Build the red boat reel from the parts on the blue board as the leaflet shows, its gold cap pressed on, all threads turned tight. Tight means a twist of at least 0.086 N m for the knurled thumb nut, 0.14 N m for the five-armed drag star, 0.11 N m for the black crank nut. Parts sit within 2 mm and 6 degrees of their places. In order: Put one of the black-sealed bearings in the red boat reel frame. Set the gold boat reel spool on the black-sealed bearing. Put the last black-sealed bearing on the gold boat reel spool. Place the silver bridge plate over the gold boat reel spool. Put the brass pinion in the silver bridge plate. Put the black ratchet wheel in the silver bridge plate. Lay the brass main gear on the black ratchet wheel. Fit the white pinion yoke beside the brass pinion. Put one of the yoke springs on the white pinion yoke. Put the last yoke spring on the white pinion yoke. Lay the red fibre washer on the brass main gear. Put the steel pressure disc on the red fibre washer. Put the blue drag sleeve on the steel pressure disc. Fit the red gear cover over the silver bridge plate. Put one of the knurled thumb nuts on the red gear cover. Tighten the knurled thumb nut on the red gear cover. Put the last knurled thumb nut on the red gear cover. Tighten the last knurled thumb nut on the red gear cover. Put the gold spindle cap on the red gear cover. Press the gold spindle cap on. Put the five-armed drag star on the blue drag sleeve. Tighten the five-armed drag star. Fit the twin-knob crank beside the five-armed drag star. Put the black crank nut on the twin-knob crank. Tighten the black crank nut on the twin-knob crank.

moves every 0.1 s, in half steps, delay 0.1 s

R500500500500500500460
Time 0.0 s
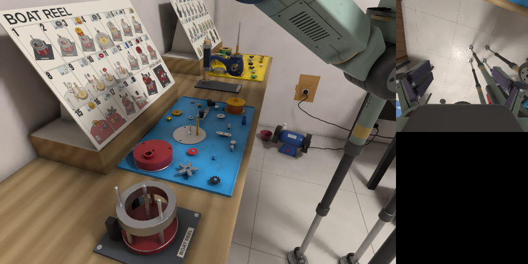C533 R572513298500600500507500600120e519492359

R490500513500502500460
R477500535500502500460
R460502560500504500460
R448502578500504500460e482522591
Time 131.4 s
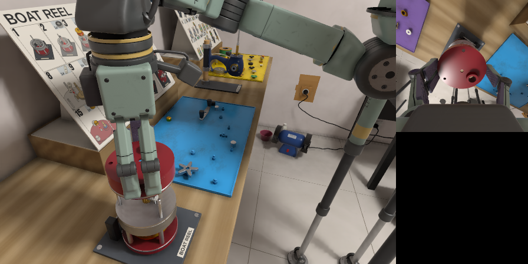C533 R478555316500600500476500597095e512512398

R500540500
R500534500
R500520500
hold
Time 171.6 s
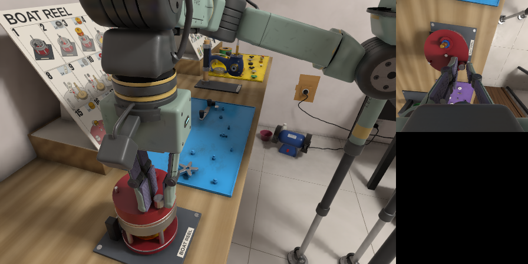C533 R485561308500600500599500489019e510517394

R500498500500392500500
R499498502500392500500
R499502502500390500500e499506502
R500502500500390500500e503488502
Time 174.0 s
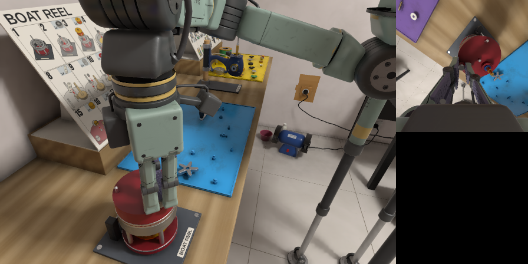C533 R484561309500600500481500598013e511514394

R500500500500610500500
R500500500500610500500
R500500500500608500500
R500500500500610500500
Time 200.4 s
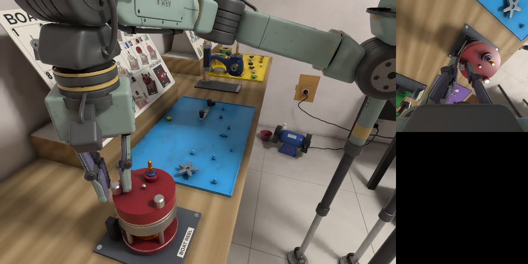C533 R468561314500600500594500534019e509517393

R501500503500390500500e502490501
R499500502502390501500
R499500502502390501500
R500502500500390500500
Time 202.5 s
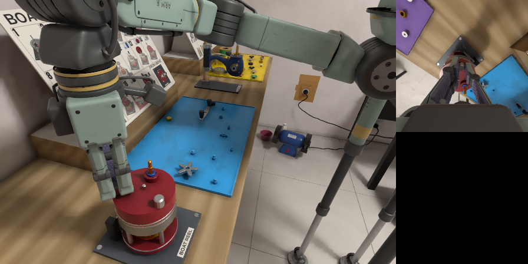C533 R468562314500600500465500594013e510517393

R500500500500602500500
R500500500500604500500
R500500500500604500500
R500500500500602500500
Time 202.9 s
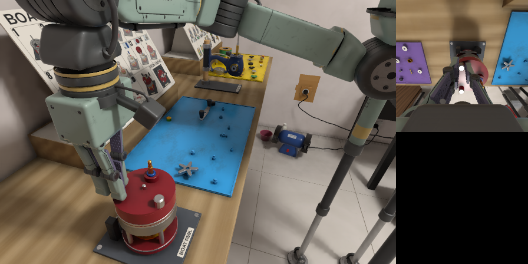C533 R468562314500600500548500588013e511512393

R500500500500604500500e501492498
R500500500500604500500
R498500499500604500500
R498500499500604500500
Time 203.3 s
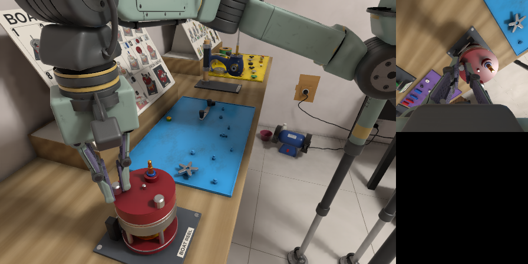C533 R468562314500600500593500538013e511510393

R498500499500606500500
R498500499500604500500
R498500499500602500500
R498500499500604500500
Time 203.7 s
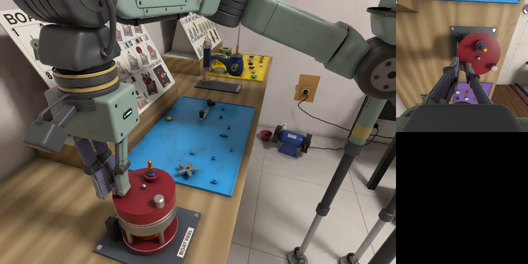C533 R468562314500600500592500462013e512507392

R498500499500606500500e504490498
R498500499500602500500e497508501
R497500501500602500500e496512502
R497500501500604500500
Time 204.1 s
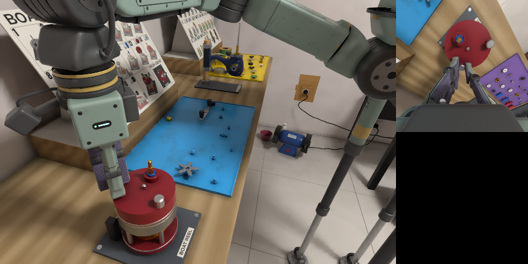C533 R468562314500600500539500408013e513505392

R497500501502604501500e503494499
R497500501502602501500e499506502
R497500501500604500500
R499500502500606500500
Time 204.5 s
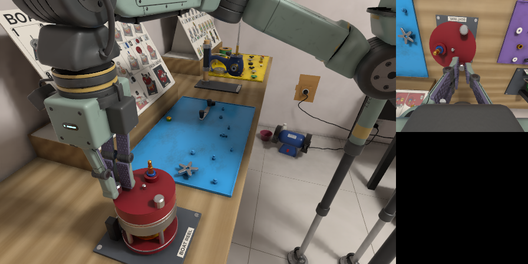C533 R468562314500600500455500411013e513505392

R499500502502604501500e499504502
R499500502502604501500
R499500502500602500500e503494499
R499500502500604500500
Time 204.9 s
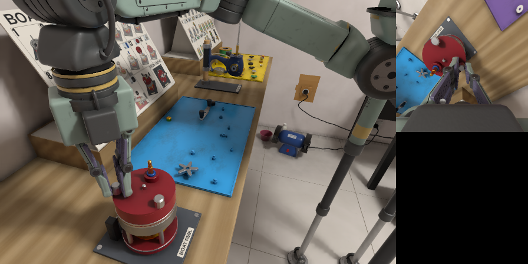C533 R468562314500600500409500459013e513505392

R499500502500598500500
R499500502500562500500
R499500502500522500500
hold
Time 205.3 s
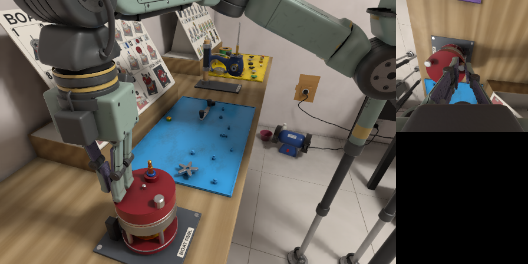C533 R468562314500600500403500522013e514502392

hold
R499500502500498500510
R499500502500498500506
hold
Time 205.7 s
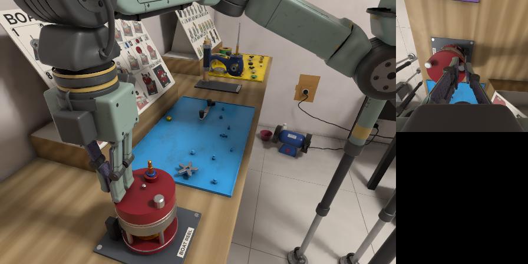C533 R467562314500600500403500524013e514501392

hold
R501500498500492500500
R501500498500454500500
R501500498500414500500
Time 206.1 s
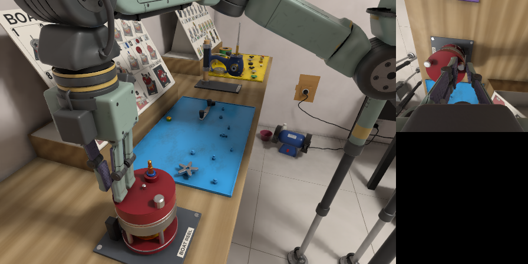C533 R467562314500600500402500522019e514502392

R500500500500396500500
R498500499500388500500
R500500500500390500500
R501500498500390500500
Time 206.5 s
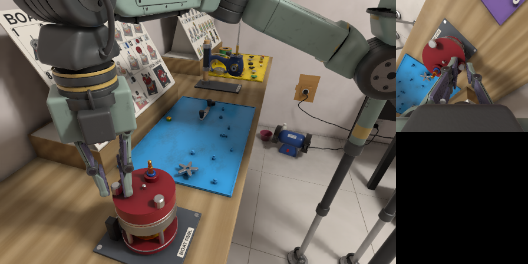C533 R467562314500600500412500452019e513506392

R501500498500388500500
R500500500500388500500
R500500500500390500500
R500500500499390502500
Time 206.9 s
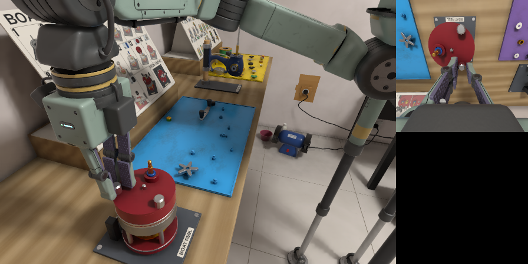C533 R467562314501600500476500403019e511510392

R501500498500392500500
R500500500500390500500
R501500498500388500500
R502500501500392500500
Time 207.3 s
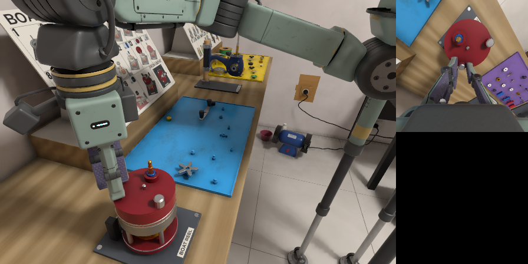C533 R467561314500600500556500417019e510514392

R502500501500388500500
R500500500500388500500
R500500500500390500500
R500500500500392500500
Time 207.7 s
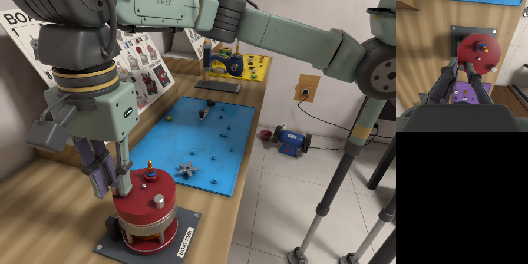C533 R468561314500600500599500485019e510516392

R502500501500390500500e501500503
R501500503500388500500e502492504
R499500502500390500500
R498500499500392500500
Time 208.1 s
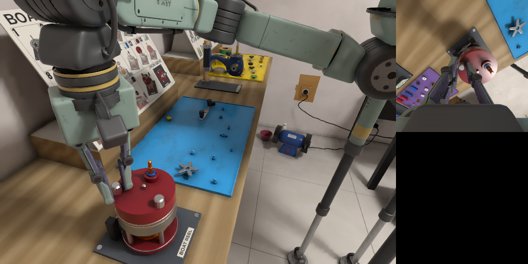C533 R468561314500600500578500562019e510517393

R500500500500390500500
R499500502500388500500
R499500502500390500500e502492501
R500502500500396500500e503484502
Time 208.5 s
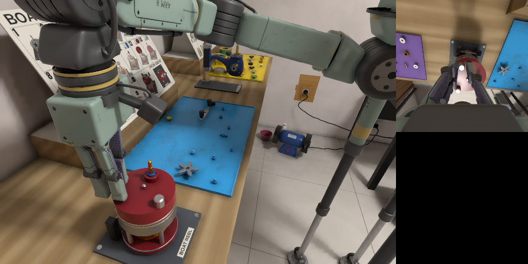C533 R468561314500600500508500600019e509519393

R500500500500428500500
R500500500500458500500
R498500499500484500500
hold
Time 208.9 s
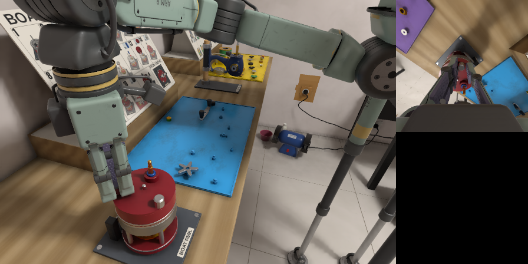C533 R468562314500600500454500589019e509517393

hold
R502500501500500500481
hold
R500500500
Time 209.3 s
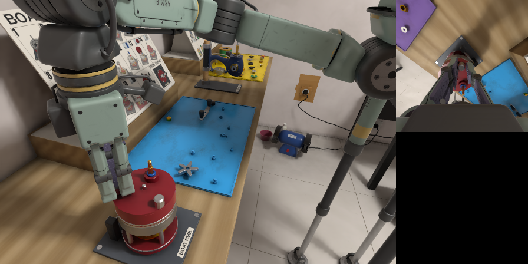C533 R468562314500600500452500588017e509517393

hold
hold
hold
R500500500500508500500
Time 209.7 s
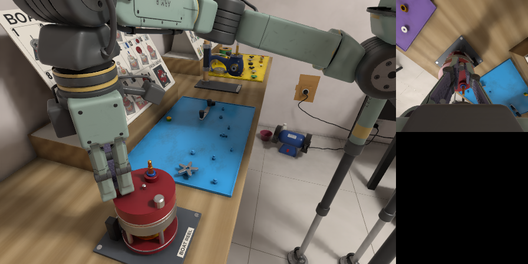C533 R468562314500600500452500588013e509517393

R500500500500544500500
R500500500500582500500
R500500500500598500500
R500500500500602500500
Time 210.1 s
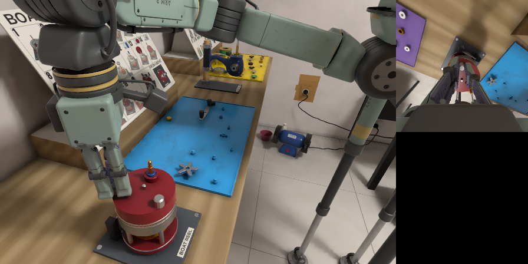C533 R468562314500600500491500600013e510516393

R500500500500606500500
R500500500500606500500
R500500500500604500500
R500500500500604500500
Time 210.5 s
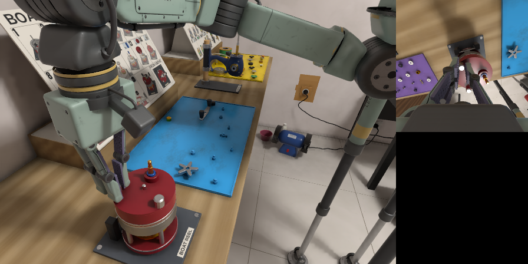C533 R468562314500600500563500578013e510513393

R500500500500604500500
R498500499500604500500
R498500499500604500500
R498500499500606500500
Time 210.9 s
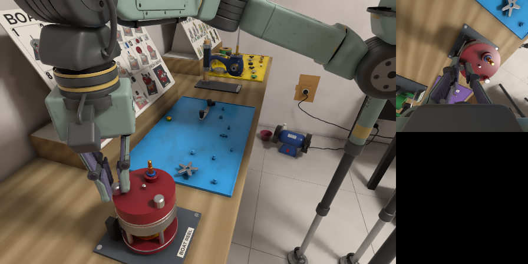C533 R468562314500600500599500511012e512510393

R498500499500604500500
R498500499500604500500
R498500499500604500500
R498500499500604500500e499500497
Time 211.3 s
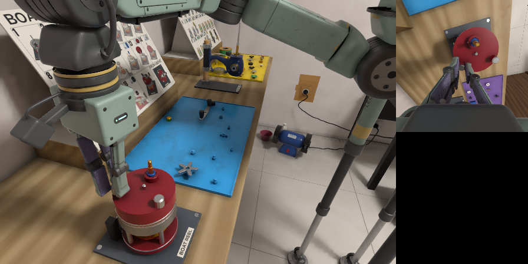C533 R468562314500600500578500438012e513506393

R498500499502604501500
R497500501500604500500e501498498
R497500501500604500500e497508501
R497500501500604500500
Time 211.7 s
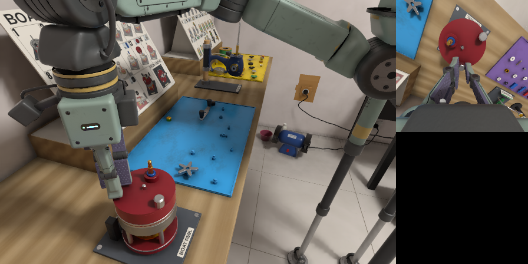C533 R468562314500600500512500401012e513505392

R497500501500602500500
R497500501502602501500e498504499
R497500501502604501500
R499500502500606500500e501496498
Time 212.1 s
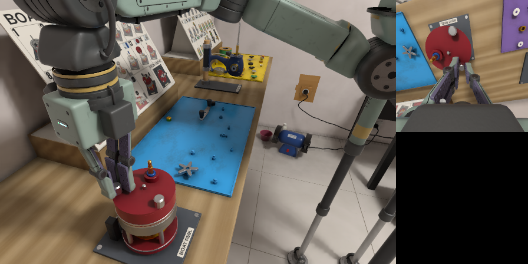C533 R468562314500600500440500420012e513505392

R499500502500606500500e497508501
R499500502500604500500
R499500502500604500500e503492499
R499500502500596500500
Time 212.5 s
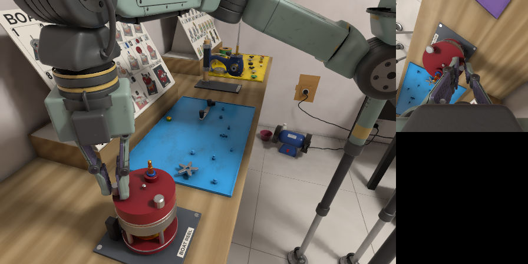C533 R468562314500600500400500496012e513504392

R499500502500558500500
R499500502500522500500
hold
hold
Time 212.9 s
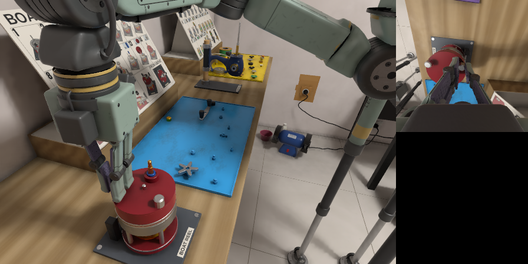C533 R468562314500600500403500523012e514503392

R499500502500500500510
R499500502500500500506
hold
hold
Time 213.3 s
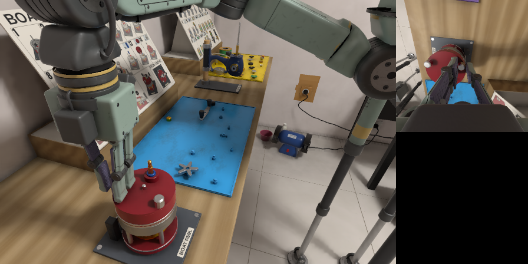C533 R467562314500600500403500523019e514503392

R501500498500490500500
R501500498500452500500
R501500498500414500500
R500500500500394500500
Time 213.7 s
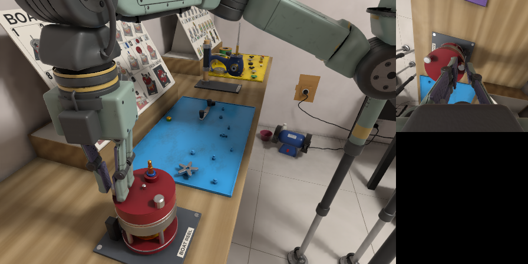C533 R467562314500600500400500500019e514504392

R498500499500388500500
R498500499502388501500
R501500498502390501500
R503500499500390500500
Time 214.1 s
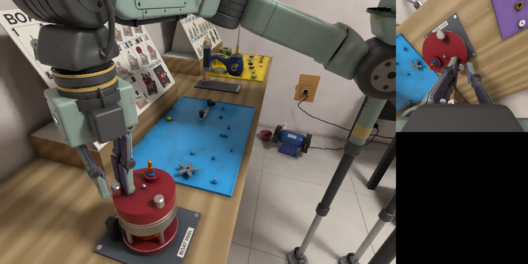C533 R467562314500600500432500426019e512508393

R500502500500390500500
R500500500500388500500
R501500498500390500500
R501500498500388500500e494522499
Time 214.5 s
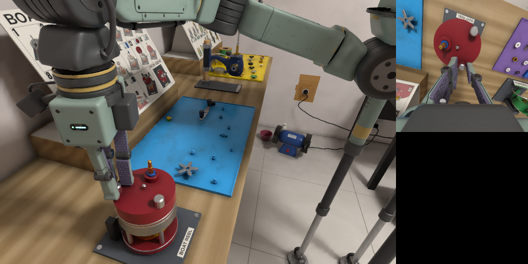C533 R467562314500600500517500402019e511513393

R500500500500388500500
R500500500500388500500
R502500501500390500500
R502500501502390501500
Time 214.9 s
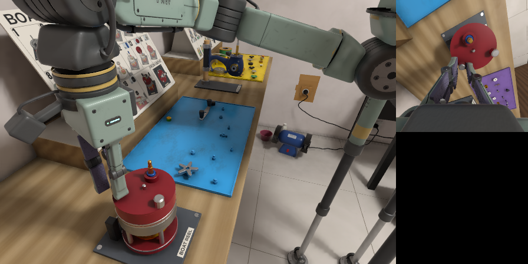C533 R468562314500600500578500438019e510516393

R500500500502388501500
R500500500500390500500
R500500500500388500500e501500503
R501500503500392500500e502490504
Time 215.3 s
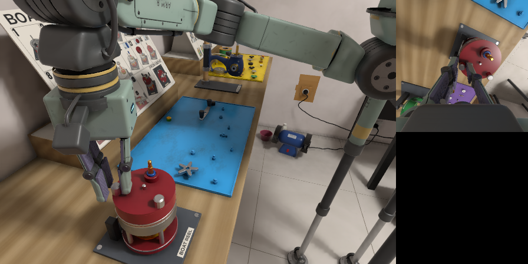C533 R468562314500600500599500517019e509518392

R501500503500392500500
R500500500500390500500
R498500499500390500500
R500500500500388500500
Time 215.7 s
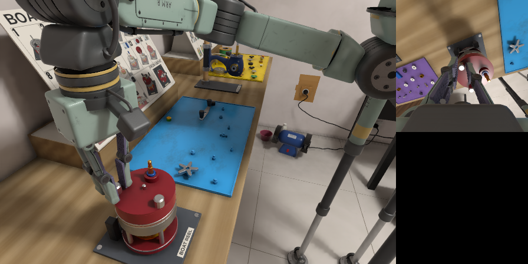C533 R468562314500600500556500583019e509518393

R499500502500390500500e503488502
R499500502500388500500
R499500502502396501500
R501502498500426500500
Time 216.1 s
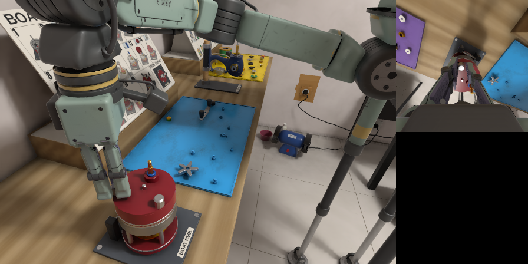C533 R468562315500600500477500597019e510517393

R501500498500460500500
R500498500500484500500
hold
hold
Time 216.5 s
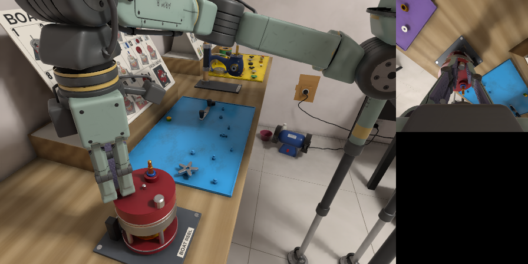C533 R468561314500600500451500587019e509519393

R500502500500500500482
hold
hold
hold
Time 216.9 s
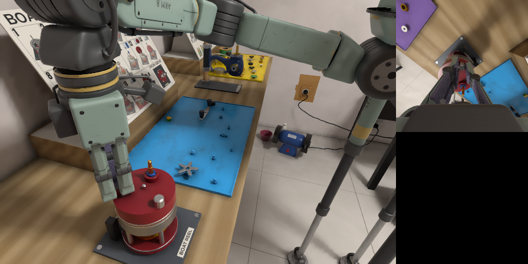C533 R468562314500600500451500587014e509519393

hold
hold
R500500500500508500500
R500500500500544500500
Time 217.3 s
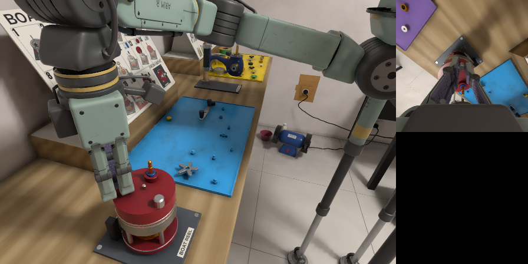C533 R468562314500600500451500587013e509519393

R500500500500582500500
R500500500500600500500
R500500500500606500500
R500500500500606500500
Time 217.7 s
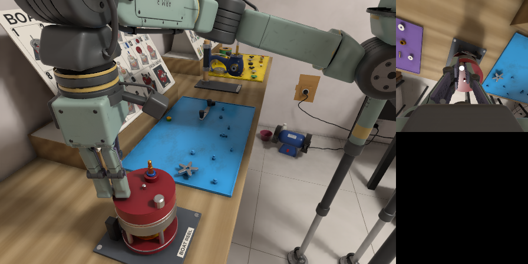C533 R468562314500600500509500600013e510517393

R500500500500602500500
R500500500500604500500
R500500500500604500500
R500500500500602500500
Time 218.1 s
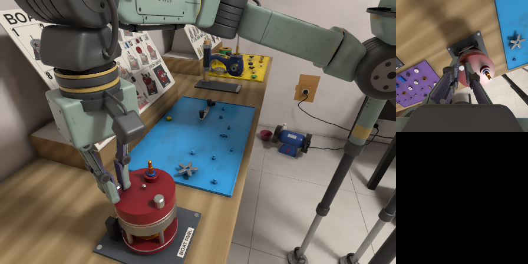C533 R468562314500600500577500564013e510514393

R498500499500602500500
R498500499500604500500
R498500499500604500500
R498500499500606500500
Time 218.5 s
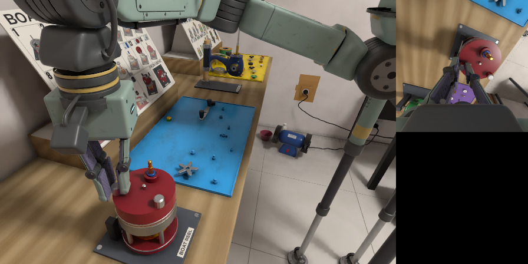C533 R468562314500600500600500492013e511510393

R498500499500604500500
R498500499500604500500e509472496
R498500499500606500500e506480497
R497500501500606500500e500500500
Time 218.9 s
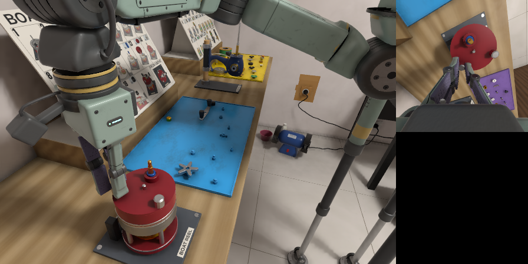C533 R468562314500600500558500419013e513505392

R497500501500604500500
R497500501500602500500
R497500501502604501500e498504499
R497500501502604501500
